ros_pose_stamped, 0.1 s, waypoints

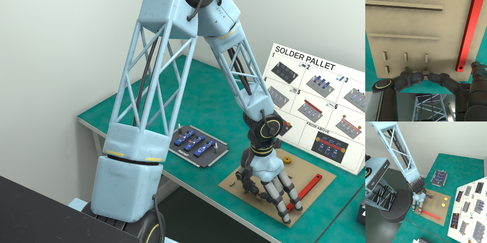R 571 -72 23, 0 -1 -100, -22 -98 1, 7, tips 0 -17 158, 30 111 168, 0 13 160, -30 111 168. Camera -319 -404 1022, 67 43 -61, 50 -86 -6
pose: {position: {x: 0.5708, y: -0.0718, z: 0.0225}, orientation: {x: 0.994, y: -0.110, z: 0.000, w: 0.004}}
gripper: {position: 0.0070}
thumb: {thumb_x: 0.0000, thumb_y: -0.0170, thumb_z: 0.1582}
index: {index_x: 0.0303, index_y: 0.1114, index_z: 0.1676}
middle: {middle_x: 0.0000, middle_y: 0.0133, middle_z: 0.1602}
ring: {ring_x: -0.0303, ring_y: 0.1107, ring_z: 0.1677}

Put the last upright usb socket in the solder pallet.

pose: {position: {x: 0.5708, y: -0.0719, z: 0.0216}, orientation: {x: 0.994, y: -0.109, z: 0.000, w: 0.003}}
gripper: {position: 0.0000}
thumb: {thumb_x: 0.0000, thumb_y: -0.0131, thumb_z: 0.1562}
index: {index_x: 0.0303, index_y: 0.1053, index_z: 0.1711}
middle: {middle_x: 0.0000, middle_y: 0.0087, middle_z: 0.1576}
ring: {ring_x: -0.0303, ring_y: 0.1053, ring_z: 0.1709}
